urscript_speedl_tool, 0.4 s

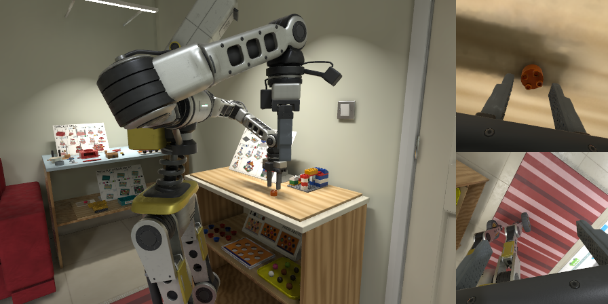R 107 91 522, 0 100 0, -15 0 -99, 110. L 205 382 1196, -1 100 0, 58 0 -81, 46. Base. Camera 442, 0 18 98, 100 2 0

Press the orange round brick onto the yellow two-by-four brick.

speedl(in_tool([0.000, 0.000, 0.000, 0.00, 0.00, 0.00]), a=5) # right
rq_move(0) # right
speedl(in_tool([0.000, 0.000, 0.023, 0.00, 0.00, 0.00]), a=5) # left
rq_move(148) # left
set_base([0.000, 0.000, 0.000])
